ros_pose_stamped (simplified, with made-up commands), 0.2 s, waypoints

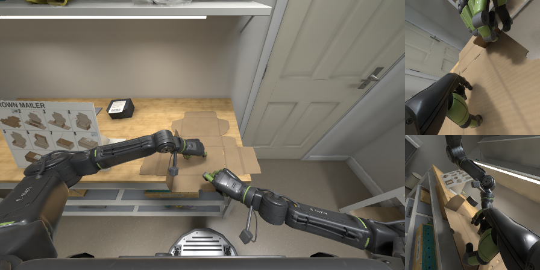R 308 -35 904, 39 41 -82, 44 70 56, 28, tips 17 17 107, 16 77 108, 6 44 74, -10 40 66, -22 39 59. L 449 30 876, 28 4 -96, -18 98 -2, 43, tips 10 -7 124, 14 -86 125, 6 -44 70, -10 -41 63, -22 -39 57. Base. Head 0 48. Camera 96 -2 1423, 67 0 -74, 0 -100 0
right_pose: {position: {x: 0.3085, y: -0.0347, z: 0.9042}, orientation: {x: 0.282, y: 0.912, z: 0.268, w: 0.132}}
right_gripper: {position: 0.0284}
right_thumb: {thumb_x: 0.0168, thumb_y: 0.0168, thumb_z: 0.1066}
right_index: {index_x: 0.0160, index_y: 0.0768, index_z: 0.1078}
right_middle: {middle_x: 0.0061, middle_y: 0.0436, middle_z: 0.0742}
right_ring: {ring_x: -0.0097, ring_y: 0.0405, ring_z: 0.0656}
right_little: {little_x: -0.0216, little_y: 0.0394, little_z: 0.0594}
left_pose: {position: {x: 0.4492, y: 0.0300, z: 0.8762}, orientation: {x: -0.092, y: 0.986, z: 0.005, w: 0.142}}
left_gripper: {position: 0.0430}
left_thumb: {thumb_x: 0.0103, thumb_y: -0.0067, thumb_z: 0.1238}
left_index: {index_x: 0.0137, index_y: -0.0857, index_z: 0.1252}
left_middle: {middle_x: 0.0061, middle_y: -0.0437, middle_z: 0.0704}
left_ring: {ring_x: -0.0098, ring_y: -0.0409, ring_z: 0.0627}
left_little: {little_x: -0.0216, little_y: -0.0394, little_z: 0.0566}
base: {forward: 0.0000, left: 0.0000, turn_left: 0.000}
head: {pan: -0.002, tilt: 0.837}

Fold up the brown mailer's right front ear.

right_pose: {position: {x: 0.3113, y: -0.0259, z: 0.9013}, orientation: {x: 0.279, y: 0.908, z: 0.237, w: 0.203}}
right_gripper: {position: 0.0282}
right_thumb: {thumb_x: 0.0158, thumb_y: 0.0168, thumb_z: 0.1066}
right_index: {index_x: 0.0158, index_y: 0.0769, index_z: 0.1078}
right_middle: {middle_x: 0.0061, middle_y: 0.0436, middle_z: 0.0743}
right_ring: {ring_x: -0.0097, ring_y: 0.0405, ring_z: 0.0657}
right_little: {little_x: -0.0214, little_y: 0.0386, little_z: 0.0594}
left_pose: {position: {x: 0.4483, y: 0.0349, z: 0.8587}, orientation: {x: -0.092, y: 0.987, z: 0.007, w: 0.134}}
left_gripper: {position: 0.0471}
left_thumb: {thumb_x: 0.0153, thumb_y: -0.0037, thumb_z: 0.1248}
left_index: {index_x: 0.0149, index_y: -0.0888, index_z: 0.1254}
left_middle: {middle_x: 0.0061, middle_y: -0.0437, middle_z: 0.0716}
left_ring: {ring_x: -0.0099, ring_y: -0.0409, ring_z: 0.0640}
left_little: {little_x: -0.0206, little_y: -0.0394, little_z: 0.0576}
base: {forward: 0.0000, left: -0.0001, turn_left: 0.000}
